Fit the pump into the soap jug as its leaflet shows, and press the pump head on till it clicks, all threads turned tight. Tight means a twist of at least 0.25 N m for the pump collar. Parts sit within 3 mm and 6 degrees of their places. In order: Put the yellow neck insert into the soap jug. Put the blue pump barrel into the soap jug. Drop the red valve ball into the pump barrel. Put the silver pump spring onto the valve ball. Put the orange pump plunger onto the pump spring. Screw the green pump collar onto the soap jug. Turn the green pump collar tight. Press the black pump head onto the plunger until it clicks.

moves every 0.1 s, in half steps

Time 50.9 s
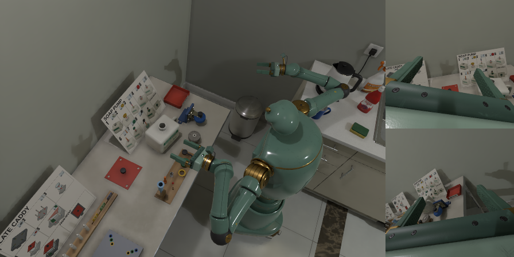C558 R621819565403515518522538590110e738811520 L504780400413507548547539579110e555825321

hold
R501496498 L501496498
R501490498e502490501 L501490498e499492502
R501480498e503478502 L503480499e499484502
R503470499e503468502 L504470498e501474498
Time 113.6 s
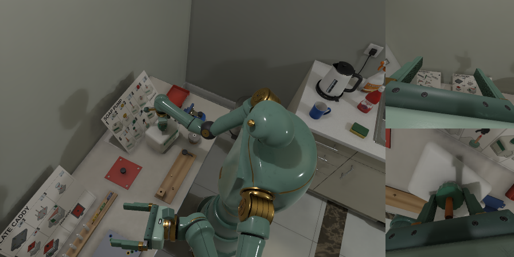C558 R483857479500600501485499599054e542801438 L464710301401507509511539591110e549749247

hold
R498504492497500501510
R498504492497500501509
R499502494
hold
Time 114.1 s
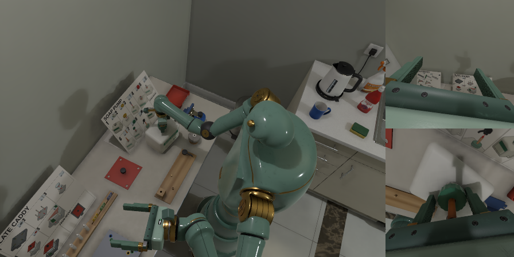C558 R482858478500600500485500599063e542801437 L464710301401507509511539591110e549749247

R500498500500476500500
R500500500500432500500
R502500501500400500500
R502500501499390502500
R502500501499390502500
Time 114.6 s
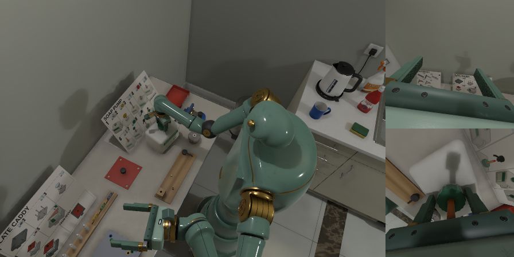C558 R482857478500600500430500571063e544803441 L464710301401507509511539591110e549749247

R502500501499390502500e517512533
R502500501499390502500
R502500501499390502500
R502500501500390500500
R502498501500388500500e514504538
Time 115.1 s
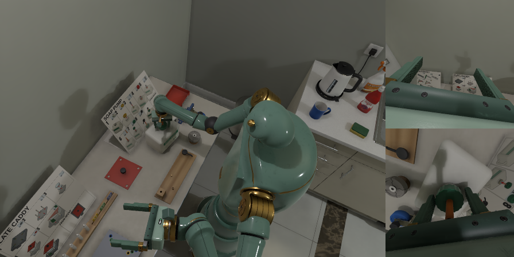C558 R482858478500600500402500478063e548805448 L464710301401507509511539591110e549749247

R502500501497388501500
R502500501497390501500
R502500501499390502500
R502498501499390502500
R500498500499390502500
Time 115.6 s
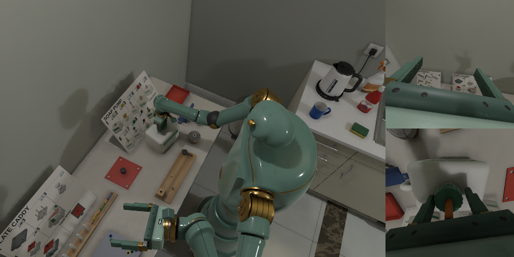C558 R482858478500600500468500405063e551806458 L464710301401507509511539591110e549749247

R500500500499390502500
R502500501499390502500
R501500503499390502500
R501498503499390502500
R502498501500390500500
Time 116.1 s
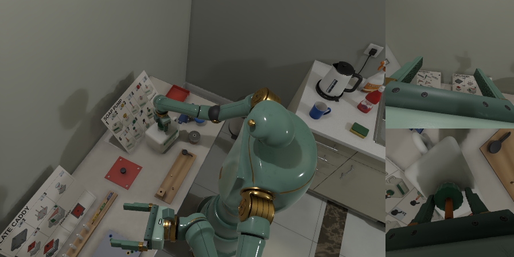C558 R482858478500600500563500423063e553804466 L464710301401507509511539591110e549749247

R500498500499390502500
R500500500499388502500
R502500501499388502500
R500498500499390502500
R500498500499390502500
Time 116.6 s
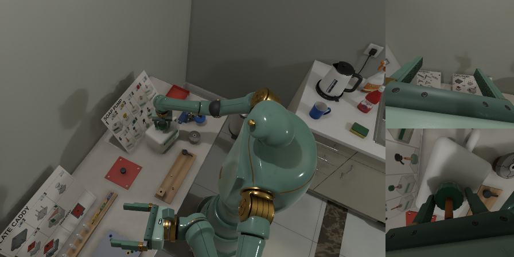C558 R482858478500600500599500513063e554802472 L464710301401507509511539591110e549749247

R502500501500390500500
R500500500499390502500
R501498503499390502500
R500498500499390502500
R500498500499388502500
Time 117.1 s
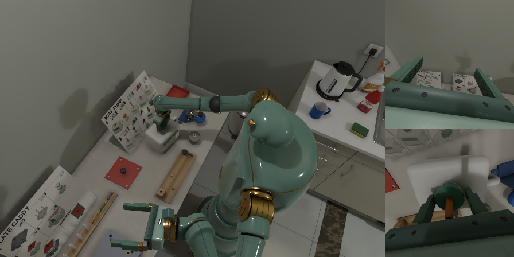C558 R482858478500600500541500591063e554799477 L464710301401507509511539591110e549749247

R500500500499390502500
R502500501499388502500
R502498501500412500500
R500498500500456500500
hold
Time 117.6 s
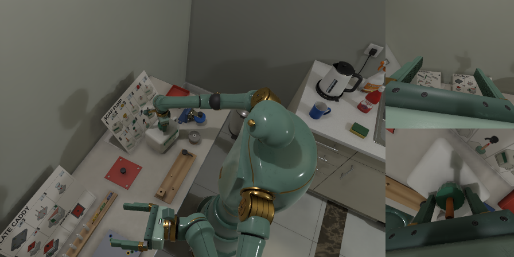C558 R482857478500600500464500593063e554797480 L464710301401507509511539591110e549749247

hold
R500500500500500500460
R500500500500500500460
R501500498500500500460
R501500498500500500490
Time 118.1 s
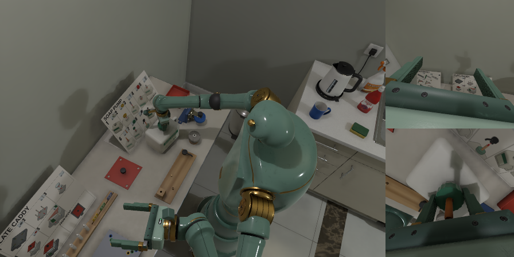C558 R482858478501600500463500593054e554797480 L464710301401507509511539591110e549749247

R501500498500524500490
R501500498500568500490
R501500498500600500500
R501500498500612500500e501512484
R501500498500610500500
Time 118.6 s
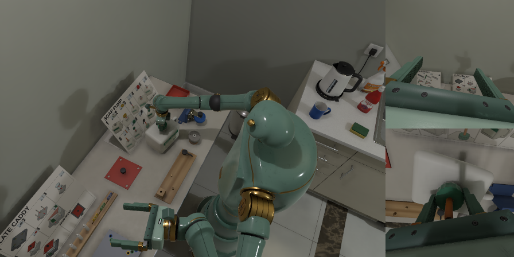C558 R482858478500600500523500597054e554798478 L464710301401507509511539591110e549749247

R501500498501612498500
R501500498499610497500
R501500498499610497500
R501500498501612498500
R501500498501612498500
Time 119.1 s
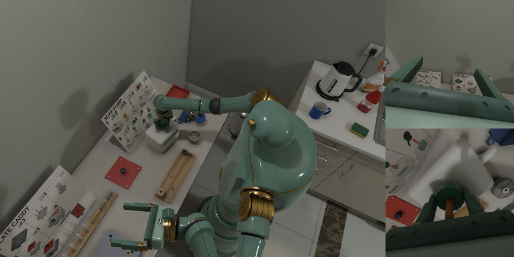C558 R482858478500600499595500531054e554801474 L464710301401507509511539591110e549749247

R501500498501610498500
R502500497499610497500e496514473
R502500497499612497500
R502500497501612496500
R502500497499612497500
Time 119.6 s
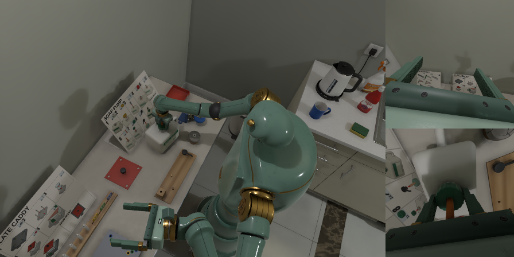C558 R482858478499600500576501435054e554804468 L464710301401507509511539591110e549749247

R502500497498610496500
R502500497498610496500
R502500497497612498500
R502500497497610498500
R502500497497610498500
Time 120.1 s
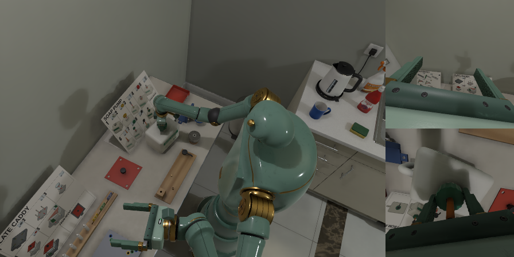C558 R482858478500600501495501400054e552806461 L464710301401507509511539591110e549749247

R501500496498610499500
R501500496498612499500
R501500496498612499500
R501500496498610499500
R501500496500612500500
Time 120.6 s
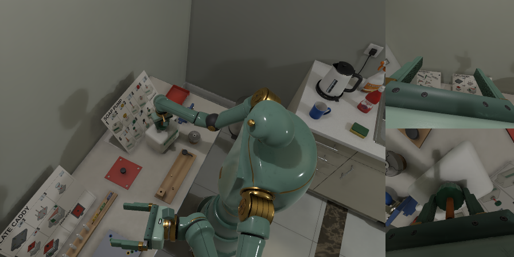C558 R482858479500600500408500461054e549806452 L464710301401507509511539591110e549749247

R501500496500610500500
R501500496498612499500
R501500496498612499500
R501500496499610497500e486490474
R501500496499610497500
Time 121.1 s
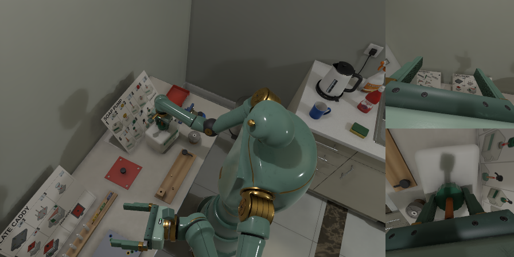C558 R482858479500600500413500549054e546804443 L464710301401507509511539591110e549749247

R501500496499610497500
R499500497499612497500
R501500496498586499500
R501500496498544499500
hold
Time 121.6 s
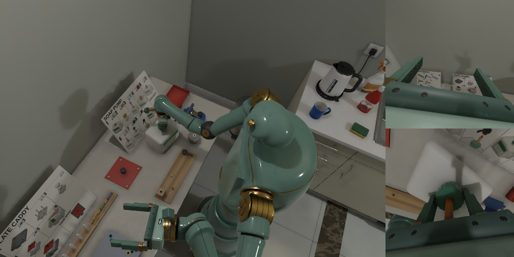C558 R483858479500600501484499599054e542801438 L464710301401507509511539591110e549749247

hold
R499500497497500501510
R499500497497500501509
hold
R500498500
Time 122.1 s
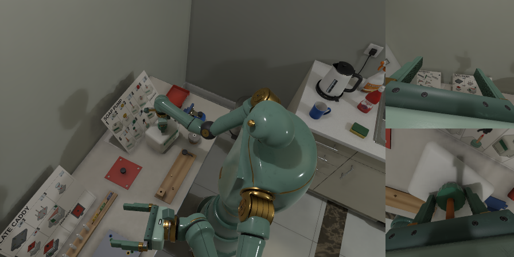C558 R482859478500600500485500599063e542801438 L464710301401507509511539591110e549749247

R502498501500492500500
R500498500500454500500
R500500500500414500500e514512523
R503500499500392500500
R502500501499388502500
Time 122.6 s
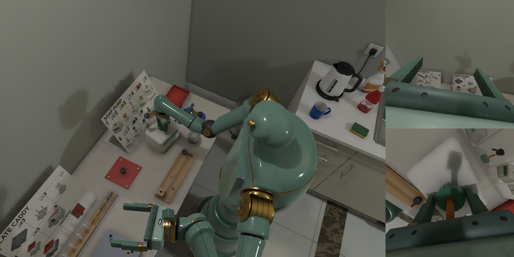C558 R482858478501600500437500578063e544803441 L464710301401507509511539591110e549749247

R502500501499390502500
R500500500499390502500e517512533
R500500500499390502500
R502500501499390502500
R502498501499390502500
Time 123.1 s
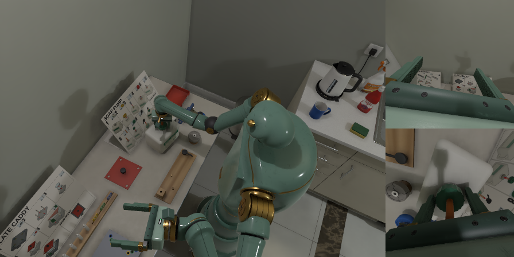C558 R482858478500600500400500498063e548805449 L464710301401507509511539591110e549749247

R502500501500390500500e514504538
R500500500500392500500
R502500501497388501500
R500498500497388501500
R500500500499390502500
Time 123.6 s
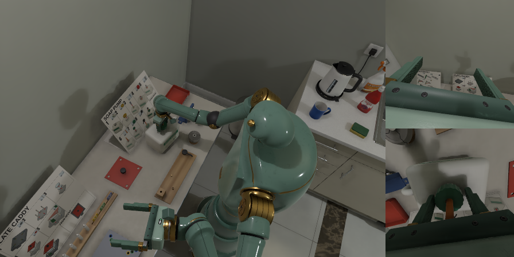C558 R482858478500600500450500414063e551806458 L464710301401507509511539591110e549749247

R500500500499392502500
R502498501499390502500
R502498501499388502500
R500498500499388502500
R500500500499390502500
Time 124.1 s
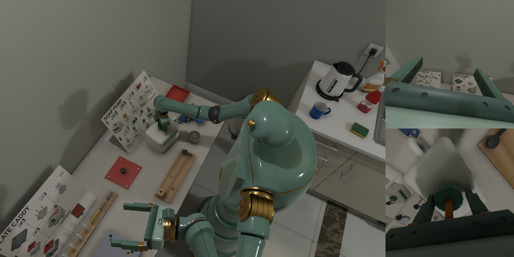C558 R482858478500600500546500411063e553805465 L464710301401507509511539591110e549749247

R500500500499390502500
R502500501500388500500
R502498501500388500500
R500498500499388502500
R499498502499390502500
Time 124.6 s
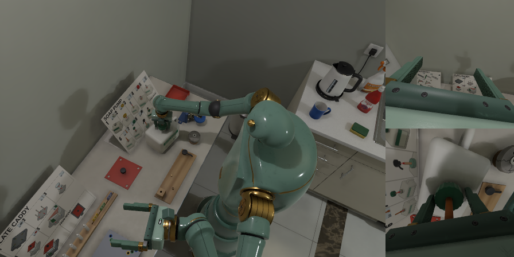C558 R482858478501600500600499503063e554802472 L464710301401507509511539591110e549749247

R500498500499390502500
R502500501499390502500
R502500501499390502500
R500498500499390502500
R500498500499388502500
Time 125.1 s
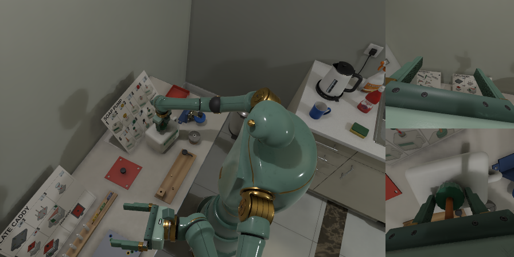C558 R482858478500600500559500581063e554799477 L464710301401507509511539591110e549749247

R499498502499388502500
R502500501500390500500
R502500501500398500500
R500498500499432502500
hold
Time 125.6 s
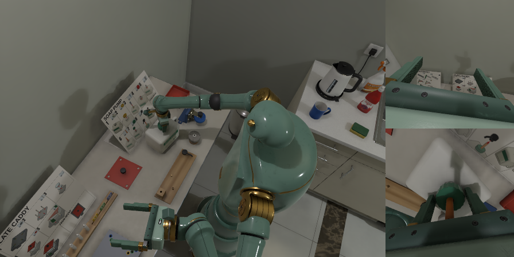C558 R482858478500600500464500593063e554797480 L464710301401507509511539591110e549749247

hold
R502500501500500500460
R500500500500500500460
R500500500500500500460
R501500498500502500490
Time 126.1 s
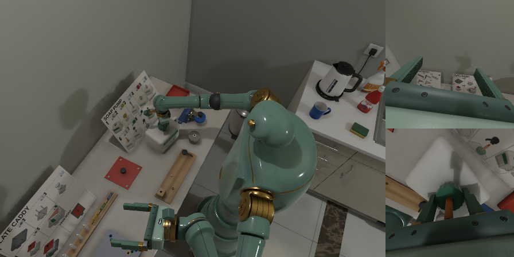C558 R482858478500600500462500593054e554797480 L464710301401507509511539591110e549749247

R501500498500508500490
R501500498498546499490
R501500498499586497500
R501500498501606498500
R501500498501610498500e499512483
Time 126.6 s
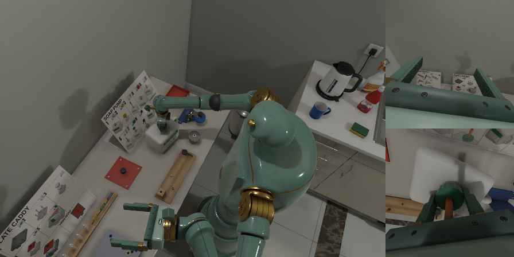C558 R482858478500600500514500599054e554798479 L464710301401507509511539591110e549749247

R501500498500612500500
R501500498501612498500
R501500498499610497500
R501502498499610497500
R501502498499612497500
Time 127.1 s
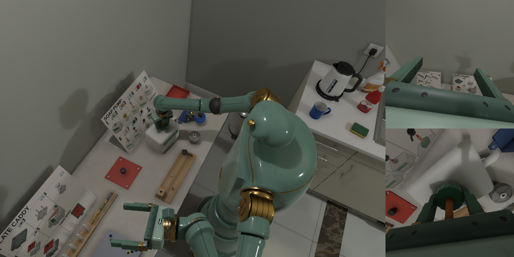C558 R482858478500600500591501540054e554801475 L464710301401507509511539591110e549749247

R501502498499612497500
R501502498499612497500e496512473
R501502498499610497500
R502502497499610497500
R502502497498610496500
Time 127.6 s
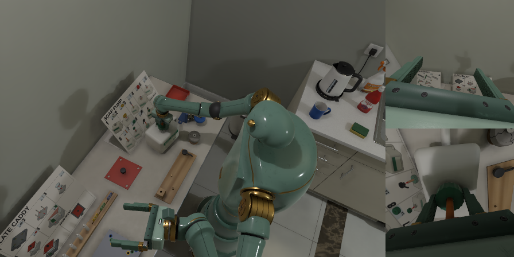C558 R482858478499600500583501444054e554804469 L464710301401507509511539591110e549749247

R502502497498612496500
R502502497498612496500
R502502497498612496500
R502502497498610496500
R502502497497610498500
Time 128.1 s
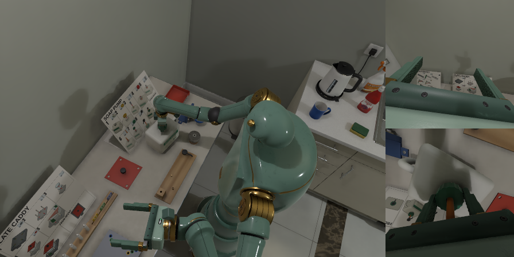C558 R482859478500600501495501400054e553806462 L464710301401507509511539591110e549749247

R502502497498612499500
R502502497498610499500
R502502497498612499500
R502502497498612499500
R502502497498610499500
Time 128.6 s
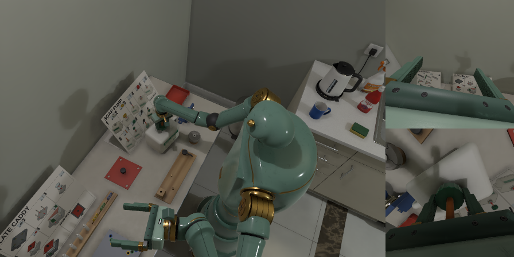C558 R482859479500600501412500452054e550806453 L464710301401507509511539591110e549749247

R501502496498610499500
R501502496498612499500
R501502496498612499500
R502502497498610499500e488492475
R502502497498610499500
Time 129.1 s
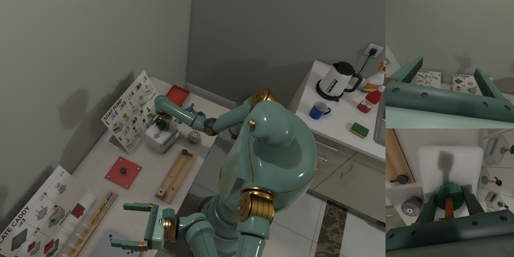C558 R482859479500600501413500549054e546804445 L464710301401507509511539591110e549749247

R501502498498610499500
R501502498498612499500
R501502498498606499500
R501502498499570497500
R501502498498528499500
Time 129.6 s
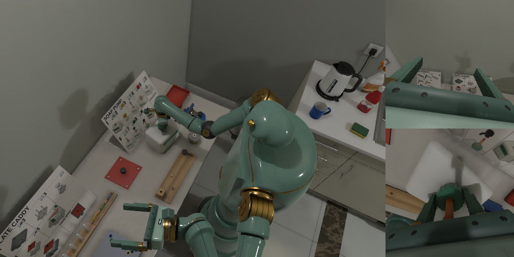C558 R482859479500600501481499598055e543801439 L464710301401507509511539591110e549749247

hold
hold
R503502499498504499511
hold
hold
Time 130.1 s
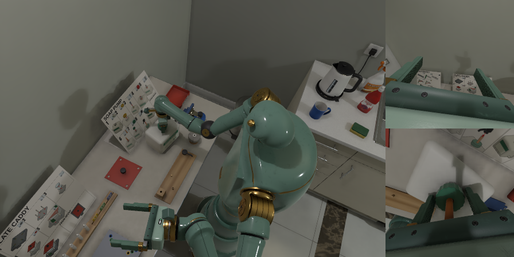C558 R483860479500600500484500599065e543801438 L464710301401507509511539591110e549749247

R500498500
R500498500500494500500
R500498500500456500500
R502500501500416500500e513512520
R502500501499398502500
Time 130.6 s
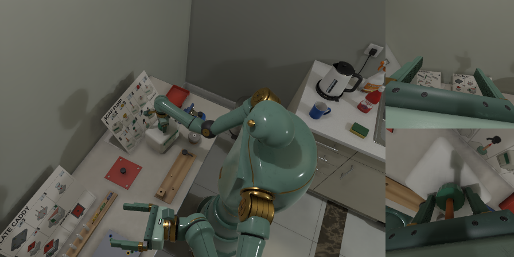C558 R483859479501600500456500590065e544802440 L464710301401507509511539591110e549749247

R502500501499392502500
R502500501499392502500e516512530
R502500501499392502500
R502500501499394502500
R500498500499394502500
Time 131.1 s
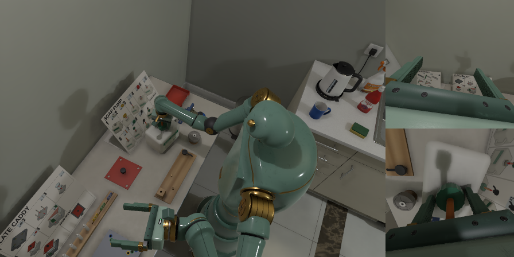C558 R483859479500600500401500512065e548805447 L464710301401507509511539591110e549749247

R500498500499394502500
R502500501499394502500e515504536
R502500501499394502500
R502500501500394500500
R502500501500392500500
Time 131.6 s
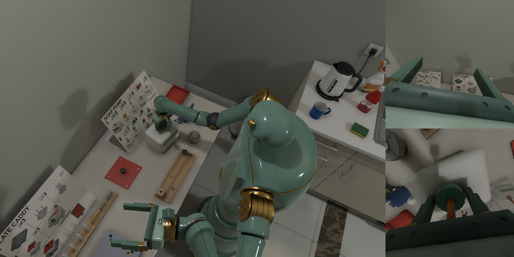C558 R483859479500600500435500424065e551806456 L464710301401507509511539591110e549749247

R500500500497394501500
R500500500497394501500
R501498503499394502500
R501498503499392502500
R502498501499394502500
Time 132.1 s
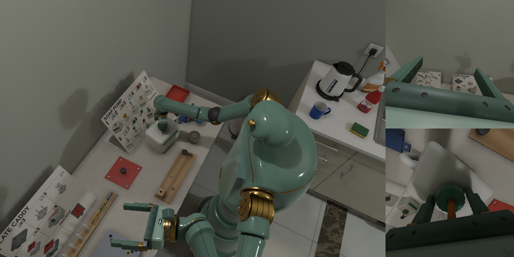C558 R483859479500600500527500404065e553805463 L464710301401507509511539591110e549749247

R500500500499394502500
R500500500499392502500
R500498500499392502500
R502498501499392502500
R501500503499392502500
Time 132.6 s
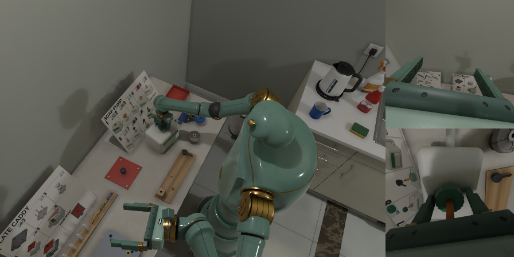C558 R483859479500600500595500469065e554803470 L464710301401507509511539591110e549749247

R502500501499392502500
R500498500499394502500
R500492500499400502500
R503468499502434501500
R510448495503472502496
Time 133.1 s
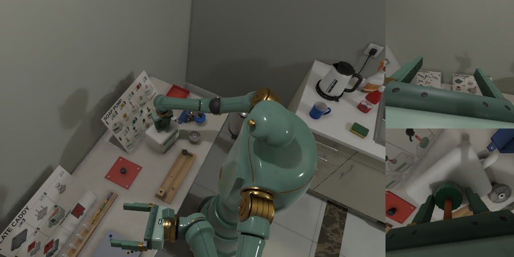C558 R483858479501600500587500550065e555800475 L464710301401507509511539591110e549749247

R529462481506484509500
R548492467510478514497
R561514458512474515500
R562522457513472516496
R563526455512472518500
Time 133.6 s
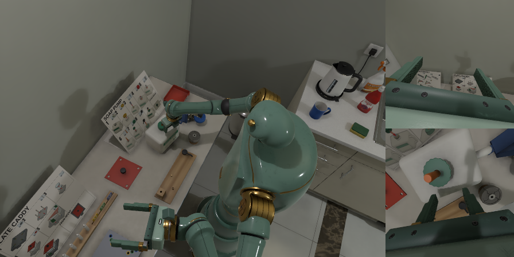C558 R494854470488599508572503570054e572807479 L464710301401507509511539591110e549749247

R561526454512472518497
R557528456512472518500
R555532460513472516500
R551540462513472516500
R545550465511472517497
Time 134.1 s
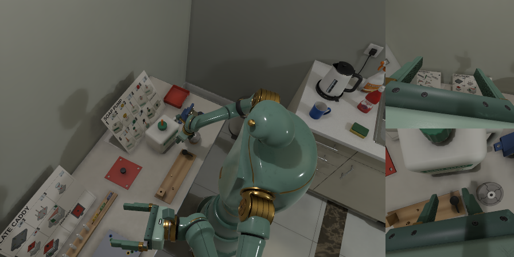C558 R509863459469594514551503586051e591810482 L464710301401507509511539591110e549749247

R534568474511472517500
R524580482512474515500
R515572488510478514500
R509554494507484512500
R504530498
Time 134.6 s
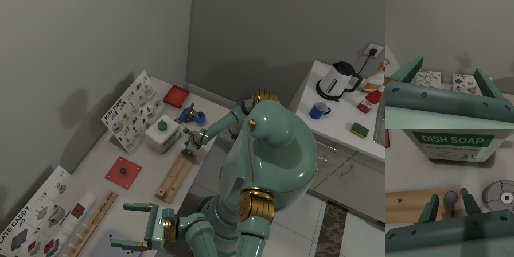C558 R515880454455588514531500595048e599810482 L464710301401507509511539591110e549749247

R503510499
R500500500500500500500
hold
R499504502500500500497
R500522500
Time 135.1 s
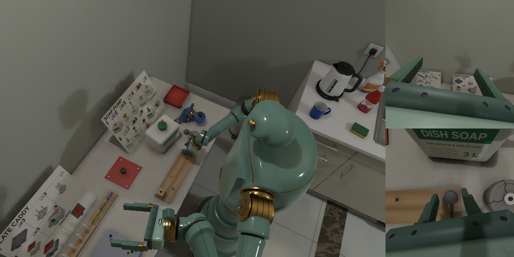C558 R515881454454588514530500595048e599810482 L464710301401507509511539591110e549749247

R499540497
R499544497e494514480
R501540498
R501524498
hold
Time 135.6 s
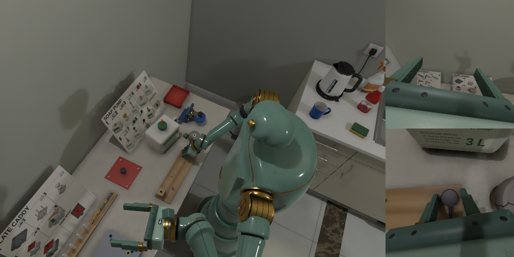C558 R515891453454588514530500595045e597813478 L464710301401507509511539591110e549749247

hold
R502500501500498500460
R502500501500498500460
R499500502500500500466
hold
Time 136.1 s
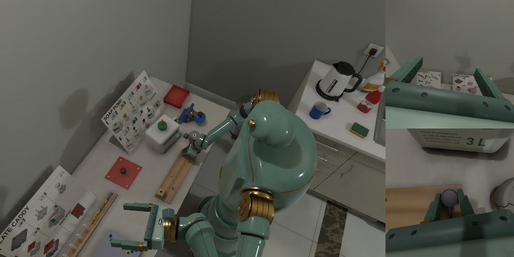C558 R515891453454588514529500596032e597813478 L464710301401507509511539591110e549749247

R500498500
hold
hold
hold
R500470500
